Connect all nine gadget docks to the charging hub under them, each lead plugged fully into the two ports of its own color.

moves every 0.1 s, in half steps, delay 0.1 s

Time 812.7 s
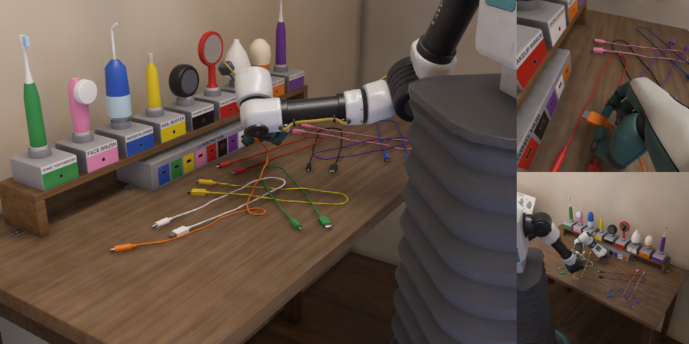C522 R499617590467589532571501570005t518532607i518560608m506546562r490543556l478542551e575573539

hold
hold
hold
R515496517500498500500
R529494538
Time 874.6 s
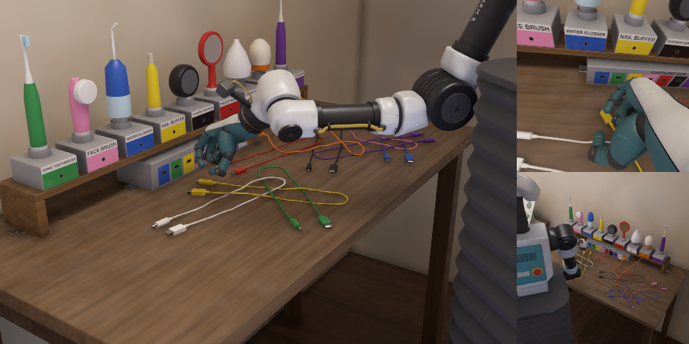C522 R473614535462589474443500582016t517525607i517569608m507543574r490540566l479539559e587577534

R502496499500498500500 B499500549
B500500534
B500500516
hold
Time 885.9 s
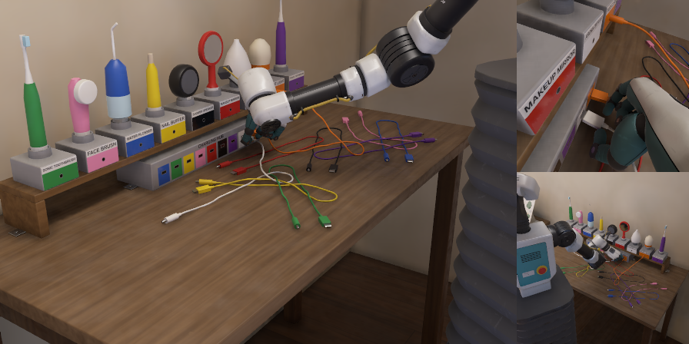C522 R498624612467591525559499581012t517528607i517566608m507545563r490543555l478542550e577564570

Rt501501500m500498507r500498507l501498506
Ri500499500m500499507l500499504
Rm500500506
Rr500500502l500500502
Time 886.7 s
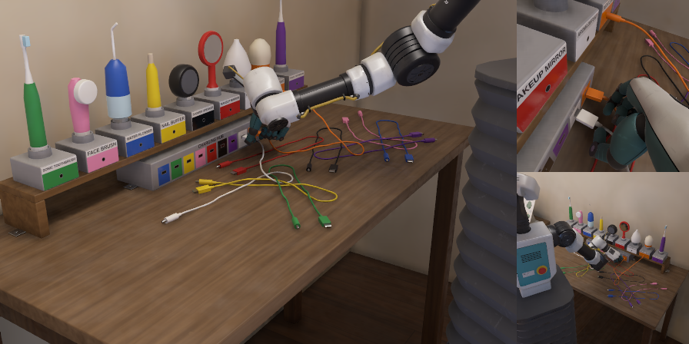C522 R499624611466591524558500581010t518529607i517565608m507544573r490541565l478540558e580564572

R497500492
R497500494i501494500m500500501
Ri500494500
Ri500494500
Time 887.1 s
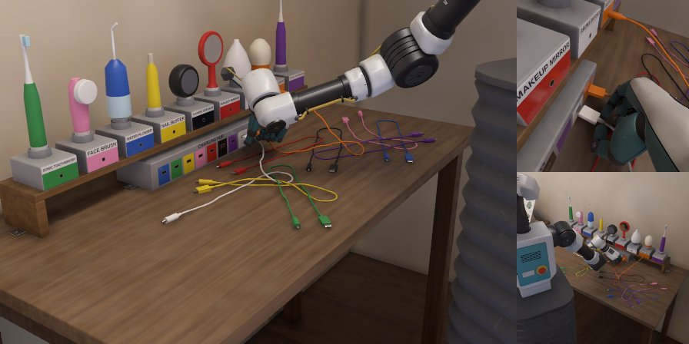C522 R498624610466591524558500581003t518534607i518560608m506544574r490541566l479539559e579565571

Rt500501500i501494500
Rt500502499i501494499
R500496500t500503499
R496496501t500504500i501495499
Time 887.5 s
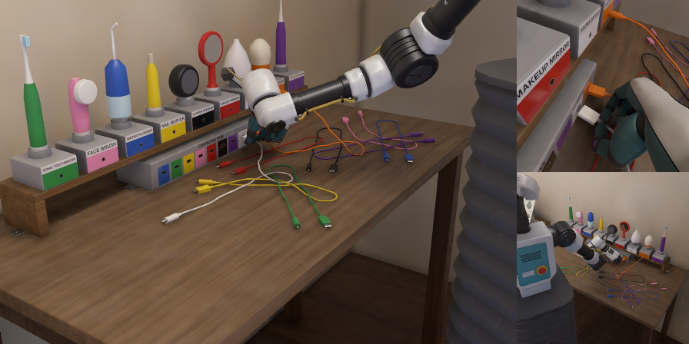C522 R498624610466591524558500581000t518535607i519553608m507544574r490541566l479539559e579565570

R494496501t500502499i500497499m500500499
R492494501t501505496i501494496m500500497r500500498l500501498
R492494503t501510494i502490493r500500497
Ri502490494m500500497l501500497
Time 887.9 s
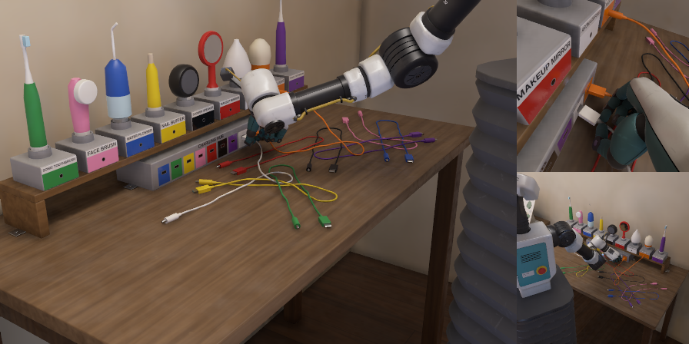C522 R498624610466591524558500581000t517536606i519552608m507544572r490541564l479540558e578565570

Rm500500497r500500497l501500498
Rm500500497r500500497l501500498
Rm500500497l500500498
R496494503m500500497r500500497l500500498
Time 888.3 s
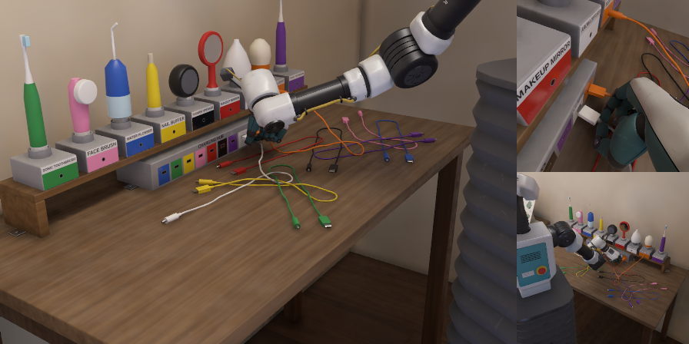C522 R498625610467591524558500581000t517537606i519552608m507544569r490541562l479540555e578565570

R499492506m500500497l500500498
R500492510
R498492511m500500497r500501497l500501498
R493492509
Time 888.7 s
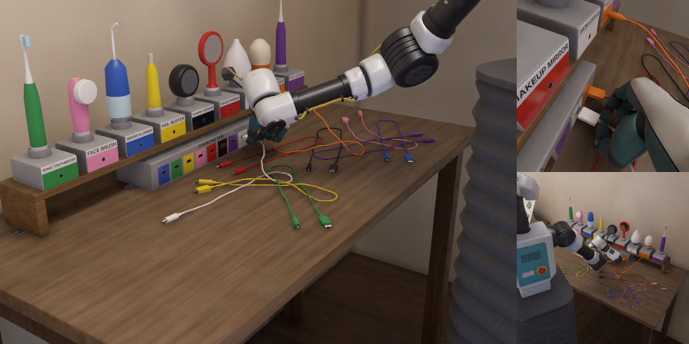C522 R499624611467591524558500581000t517537606i520552608m507544566r490540559l479540553e579564571

R487490508
R481490507m500501498r499501499l500501499
R477488508
R481492507
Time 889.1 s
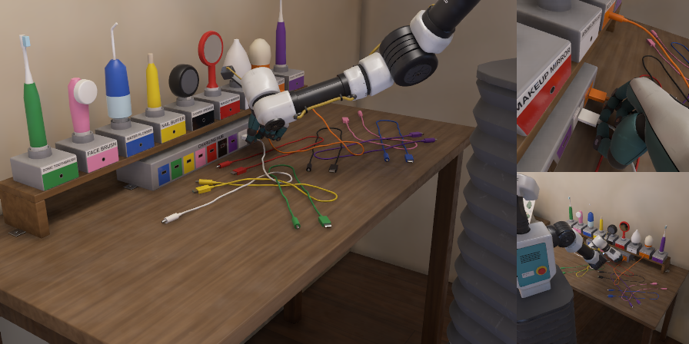C522 R498624612467591524559500581000t517537605i520552608m507545563r490542557l478541551e577564570

R483490505r500501499
hold
hold
R488490504t502507496i501492495m500500501
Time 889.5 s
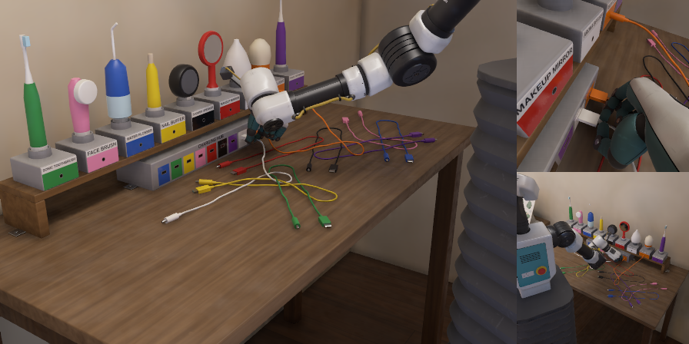C522 R498624612467591524559500581000t517537605i520552608m507545562r490543556l478541551e577564570

R492492501t501503499i500499498m500499505r500499502l500499501
R494494501500500500500t501498500i498506499m500498508r500498507l501498506
R494492501t500496501i497508500m500500507r500498509l501498508
R502492498i498508501m499500506
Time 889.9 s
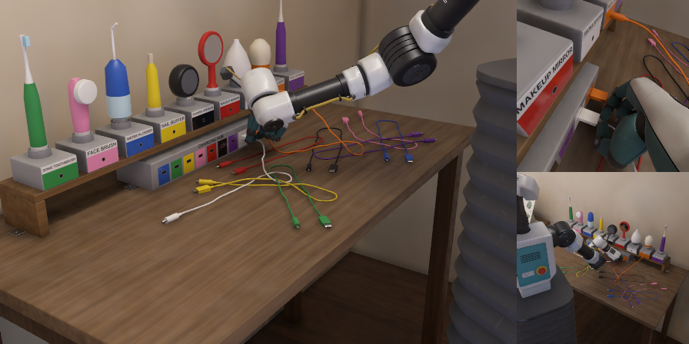C522 R498624612467591524558500581000t517536605i519556606m507543569r490540562l479539556e577564570

R507488495t500496502i498507502m499500505r500500504
R515474490t500497501
R521458482t500499500i500501500m500500502
R529442465500494500500i500498500
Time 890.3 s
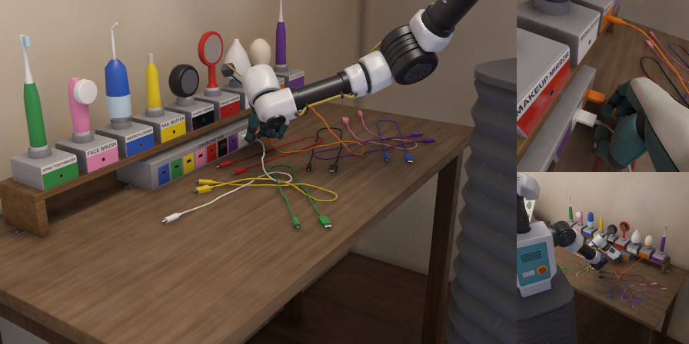C522 R499621611467591524558500581006t517532607i518563608m506543574r490540566l479539559e579564573

R528434447500488500500t500495500i500504499
R506450424500472502500
R477476406502458502500
R457496397503450504500
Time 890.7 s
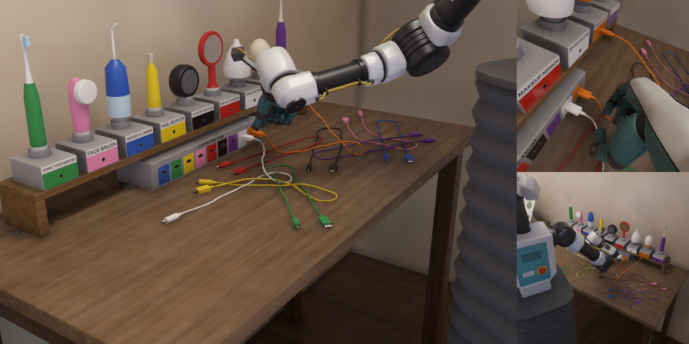C522 R501611597462591518543500590012t517528606i518566607m506543574r490540566l479539559e588563578

R449500397501450504500
R449502397501448504500
R449502399501448504500
R450502401499448506500
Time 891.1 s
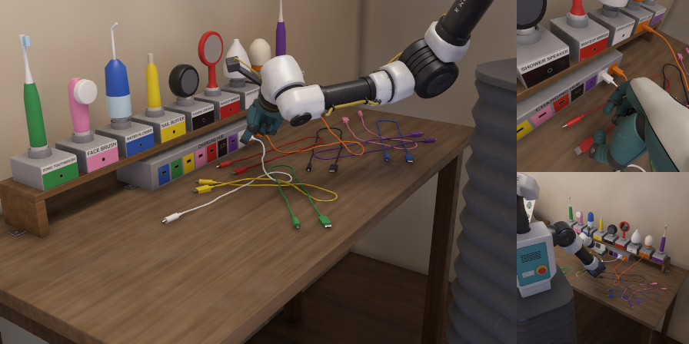C522 R492612578457590506513500599013t517527607i518567607m506543575r490540566l479539559e588570569

R450502403499450506500
R452502402499450506500
R450500401499448504500
R450500401499448504500
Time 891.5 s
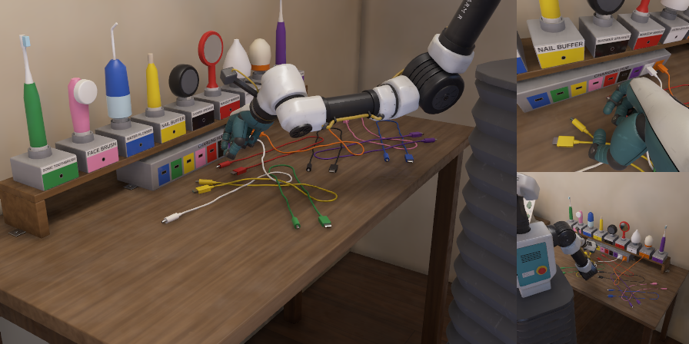C522 R481613558454588490478500598013t517527607i518567607m506543575r490540566l479539559e588575557

R448502401497448505500
R450502401497448505500
R450504403497450505500
R453510410497454505500
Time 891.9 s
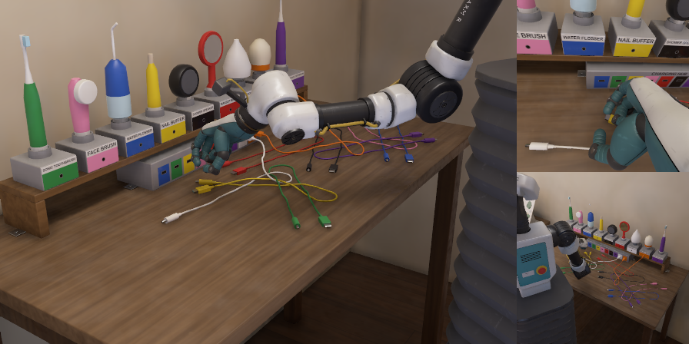C522 R470614535460587471441500581013t517527607i518567607m506543575r490540566l479539559e583577545

R457520420496458503500
R474534450496472503500
R491540479
R504530497
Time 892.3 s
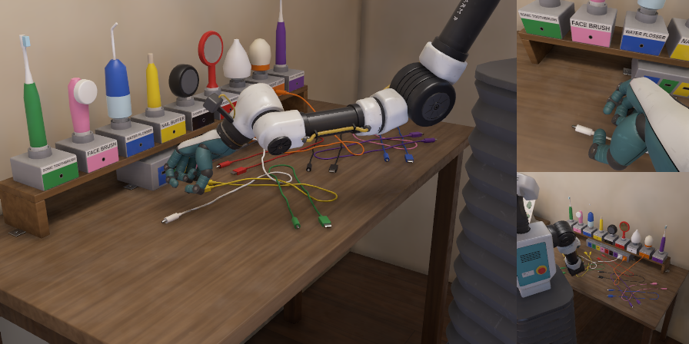C522 R464620523466586462426500567013t517527607i518567607m506543575r490540566l479539559e579576539

R504508501500500500500
hold
hold
hold
R490508489
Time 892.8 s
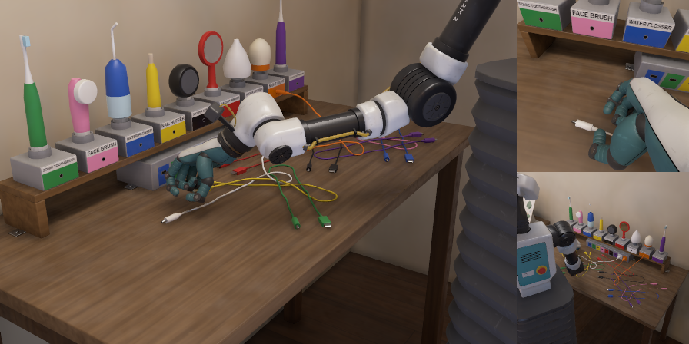C522 R464622523466586462426500567013t517527607i518567607m506543575r490540566l479539559e579576539

R482522479
R482530477500498500500
R489530483
R495526493
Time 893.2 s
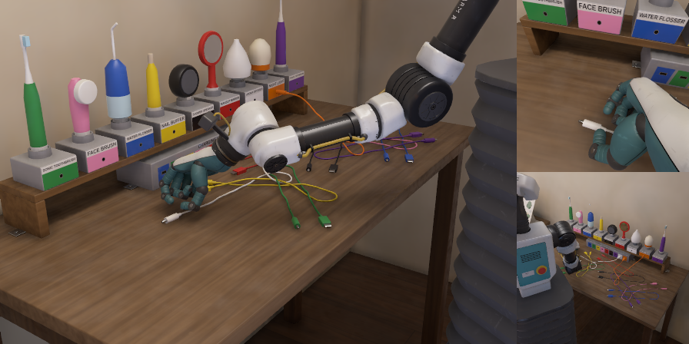C522 R461626520466586462425500567013t517527607i518567607m506543575r490540566l479539559e575575534

R502520498
R504508499
R504500497
hold
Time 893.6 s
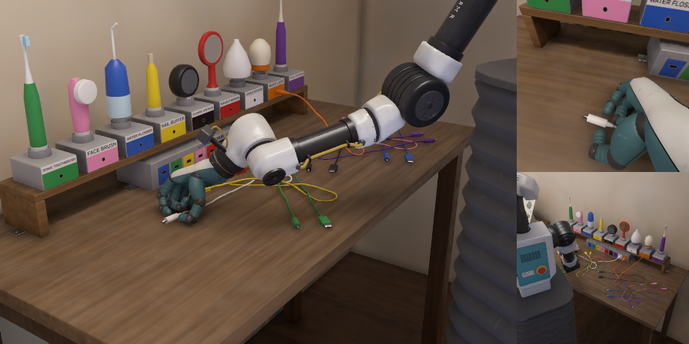C522 R460631519466586461425500566012t518528606i518567607m506543575r490540566l479539559e574574532

R502498500
R502498500
hold
Rt500505500i500495500
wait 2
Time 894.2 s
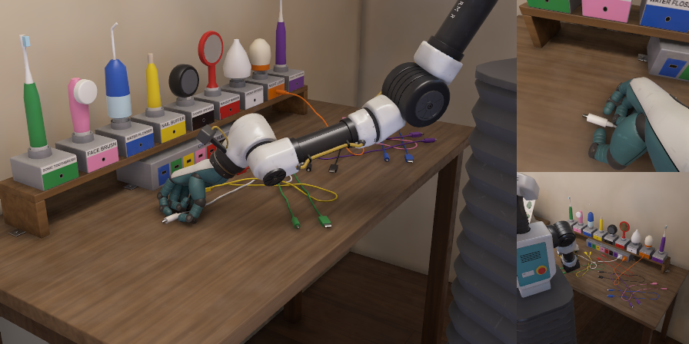C522 R460631519466586461425500566010t518529606i518565607m506543574r490540566l479539559e574574532

Ri501495500
hold
Rt500501500i501495500
R502500500t499502500i500495500
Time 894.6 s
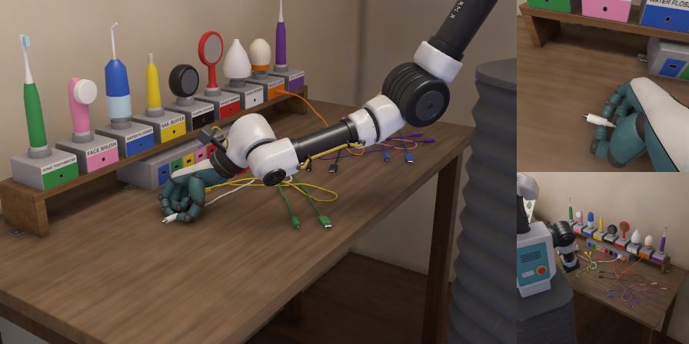C522 R460631519466586462425500566004t518533606i519559608m506543574r490540566l479539559e574574532

Rt499503500
R502498500t499502500i499501500
Rt500502499i501498499m500500499r500500499
Rt500505497i501494497m500500497r500500497l500500498
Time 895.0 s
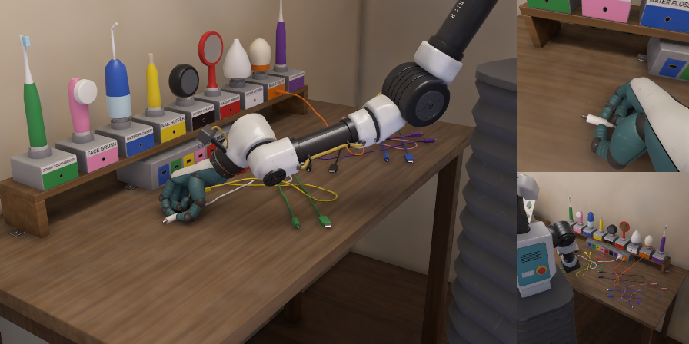C522 R460631519466586461425500566001t518534606i518558608m506543574r490540566l479539559e574574532

Rt501508495i502491495
Ri501492496m500500497r500500497l501500497
Rt501509496i502492496m500500497r500500497
Rt500507497i501493497m500500497l501501498
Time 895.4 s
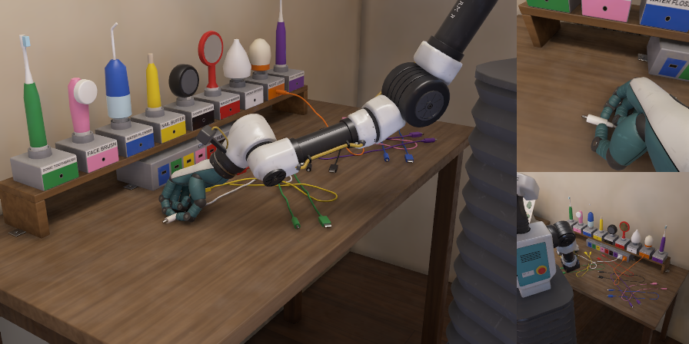C522 R460631520466586462425500566000t518535605i519556607m506544571r490540563l479539557e574574532

Rt500508497i501492497m500500497r500500497l500500498
Rt500505498i500494497m500500497l500500498
Ri500495498m500500497r500500497l500500498
R502488498t501508496i502492495m500500497r500501498l500501498
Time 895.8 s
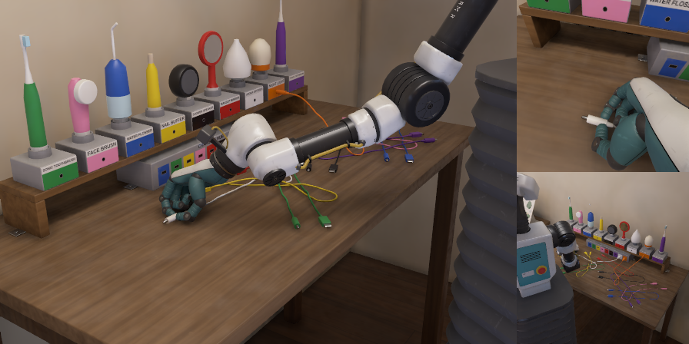C522 R460631520466586462425500566000t518535606i519556608m506544567r490540560l479539554e574574532

R502472498t502514493i503487492m500501498
R505448503500506502500t502516492i503486491m500501498r500501499l500501499
R514426512500514500500t501511495i502489494m500501498r499501498l500501498
R528424522500528500500t501509496i502491495m500501498
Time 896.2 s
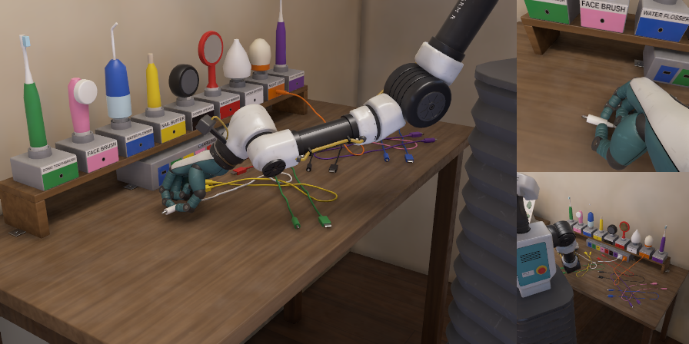C522 R461622521464586463428500570000t518535606i519556608m506545564r490541557l479541552e576575534

R540438532500542500500t501511494i502489493
R547454541500552500500t502513493i503487492r500502499
R547460543500556500500t502515491i502485490
R547464543500558500500t502517489i500483488
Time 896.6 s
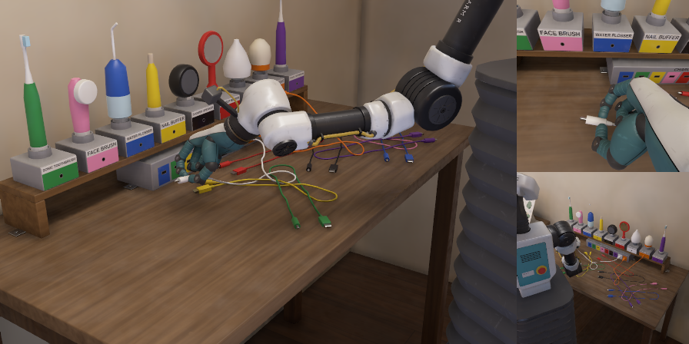C522 R468613528456586474450500587000t517535606i520556608m506545563r490543556l478541551e580577536

R547466541502556500500t503519488i504482487
R547468539502554500500t503520487i504482486
R544468537500552500500t503520488
R536474533500546500500
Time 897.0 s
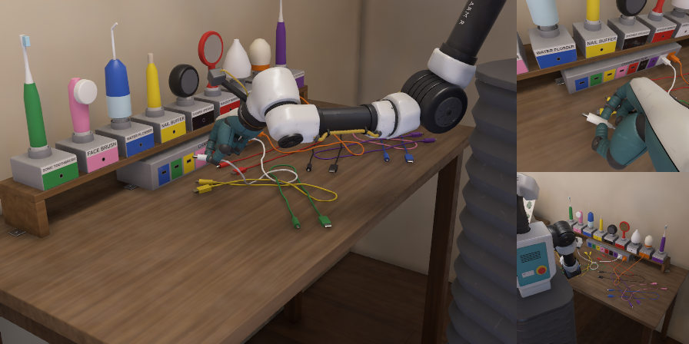C522 R477606537449586493486500599000t518536606i519555608m506545563r490543556l478541551e583578534

R526478526500534498500
R519486515502522498500
R509490507502510500500t502517489i504483487
Rt502513493i503486491m500500499r500500499l500501499
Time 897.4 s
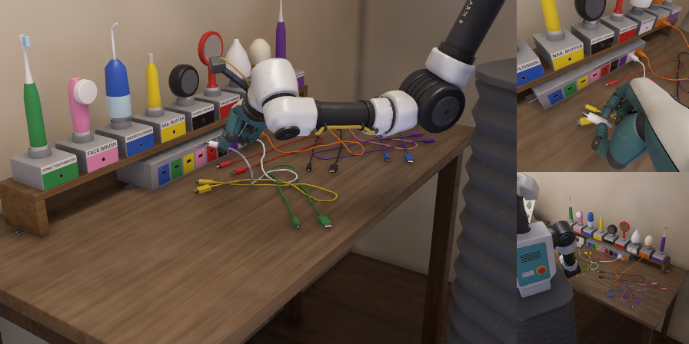C522 R482603542449586504508500600000t518536606i519556608m506545563r490543556l478541551e581577533

Rt501509496i502490494
Rt501508496i502491494
hold
Rl500500501 B500499497
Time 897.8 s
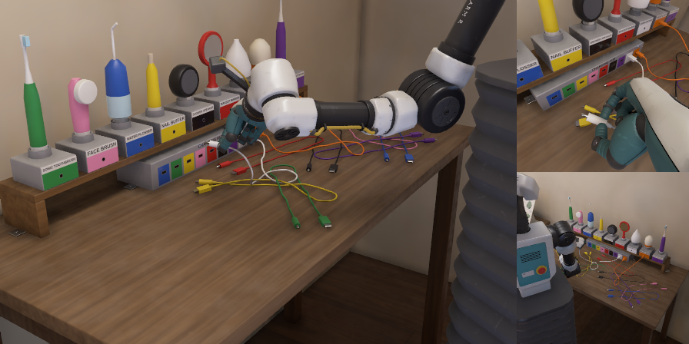C522 R482603542449586504508500600000t518535606i519556608m506545562r490543555l478542550e581577533

B498494487
R502498500 B495487471
B493481456
B491476444
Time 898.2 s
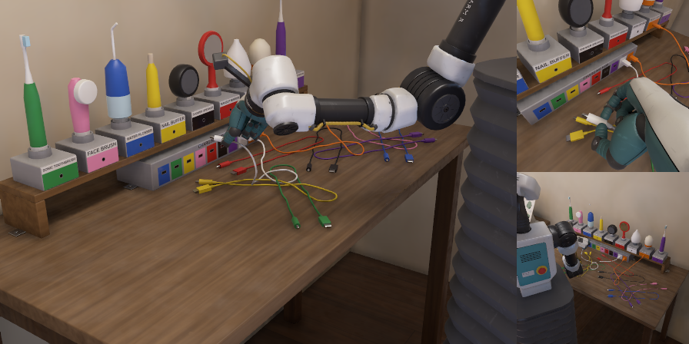C522 R485603554449586508514499599000t518535606i519555608m506545562r490543555l478542551e583577538

B489472435
B488471432
B489472435
B490475441
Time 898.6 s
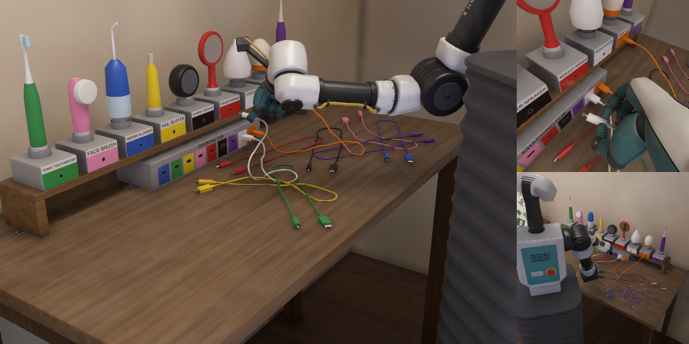C522 R502603601452586518535500594000t518535606i519555608m506545562r490543555l478542551e595577565

B492480453
B495486467
B498494485
hold
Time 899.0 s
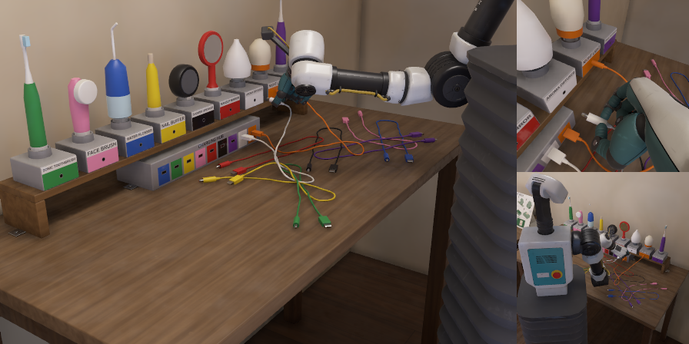C522 R514603620454586523544500590000t518535606i519555608m506545562r490543555l478542551e602577574

hold
hold
hold
hold
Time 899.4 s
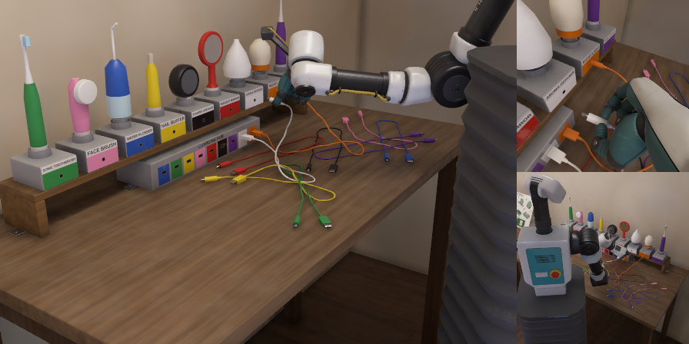C522 R513603619454586523544500590000t518535606i519555608m506545562r490543555l478542551e602577574

hold
hold
hold
hold
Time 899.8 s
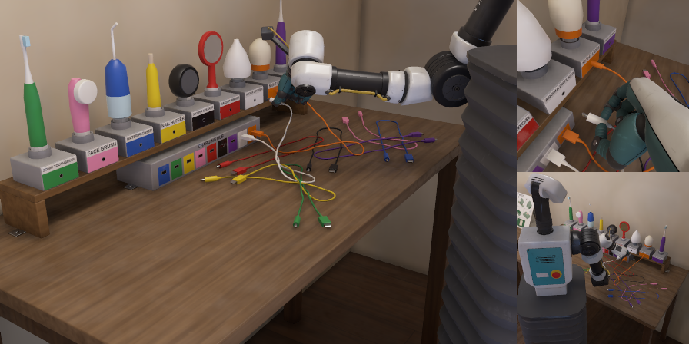C522 R513603620454586523544500590000t518535606i519555608m506545562r490543555l478542551e602577575

hold
R515488502500514500500
R526484508500528500500
R519496517500532500500
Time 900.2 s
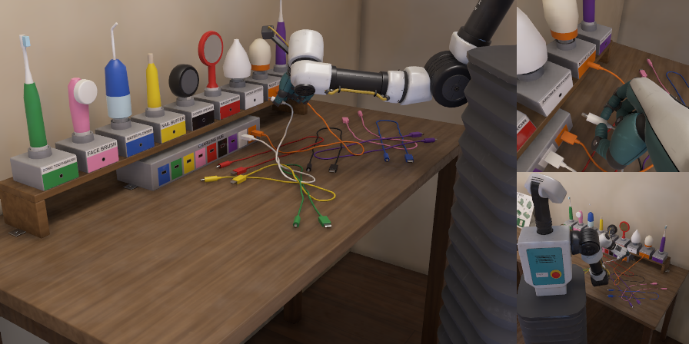C522 R516602620456586527552500585000t518535606i519555608m506545562r490543555l478542551e601577575

R503516524499528498500
R484524528499518498500
R475520524
R482510513
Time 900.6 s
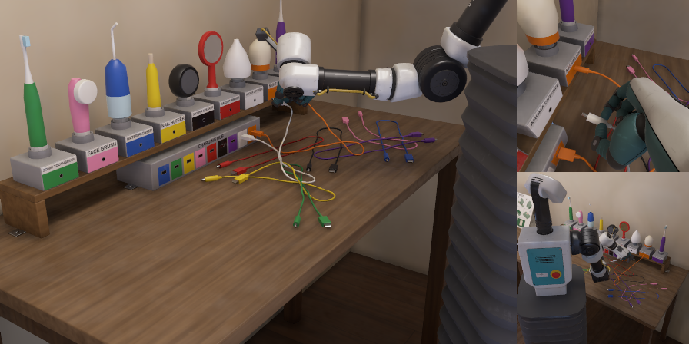C522 R514606625461586532563500577000t518535606i519555608m506545562r490543555l478542551e596575576

hold
hold
R503496498501500502500
hold
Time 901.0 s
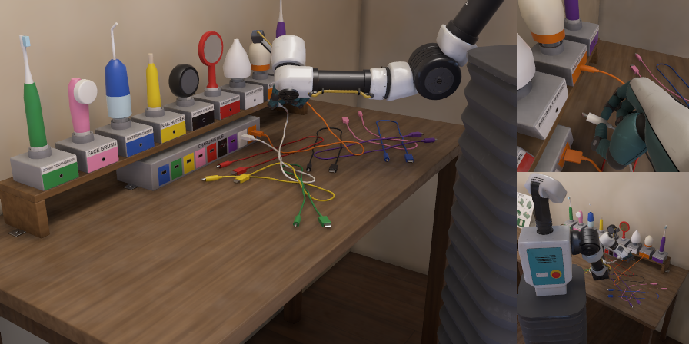C522 R513607627461586532563500577000t518535606i519555608m506545562r490543555l478542551e594573576

hold
R491496505497498495500
R482496513492494491500
R477494516490492487500
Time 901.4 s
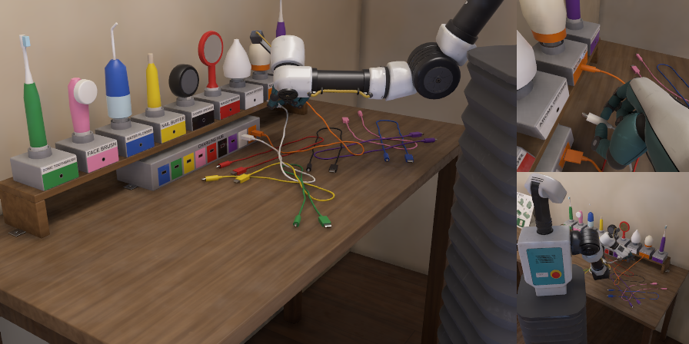C522 R512607627462587531563500578000t518535606i519555608m506545562r490543555l478542551e593573576

R479494515490492487500
R479494515490492487500
R480494514491494489500
R486494511496496493500
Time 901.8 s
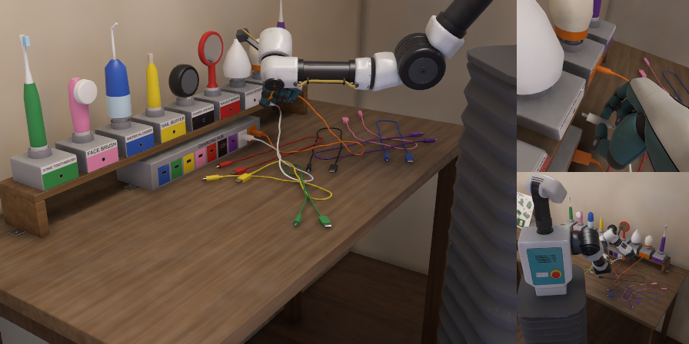C522 R507607631469592522558500581000t518535606i519555608m506545562r490543555l478542551e586568579

R491494508
R494496506
R495496503
Rt501509496i502490493m500500501r500500501
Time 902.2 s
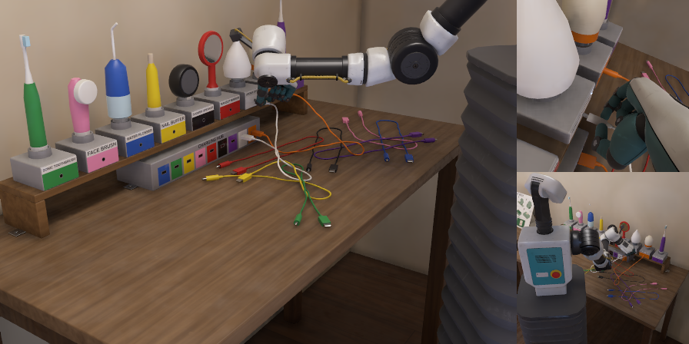C522 R505607632471593521557500582000t518535606i519555608m506545562r490543555l478542551e582565580

Rt502511495i503488492
R498496501t502514493i503486490
Rt502516492i504484489
Rt502518490i504483487
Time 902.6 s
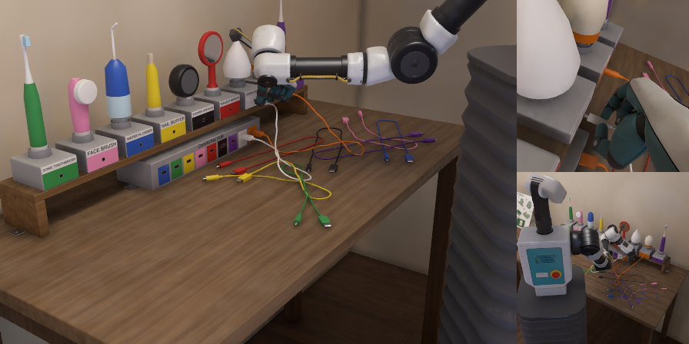C522 R505607632471593521557500582000t518535606i519555608m506545563r490543556l478542551e582565580

R496494500t504525483i506477480
R492494502t504526481i506476478
R489494504t505527481i507474478
R487492505i507474477
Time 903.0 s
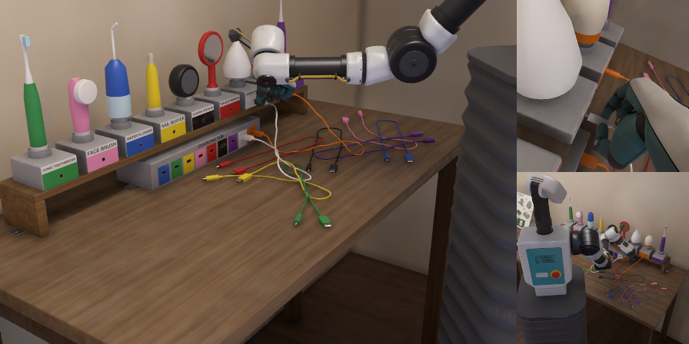C522 R504607633471593521557500582000t517536606i519556608m506545563r490543556l478542551e581565580

R485492506
R484492507
R484492507
Rt506527480i507474478
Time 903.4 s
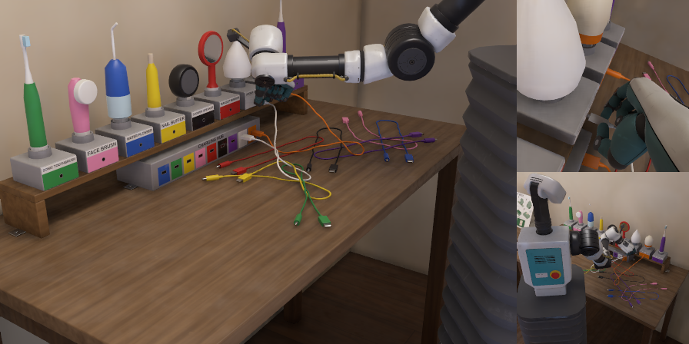C522 R504607633471593521557500582000t516537606i519556608m506545563r490543556l478542551e580564579

hold
hold
hold
hold
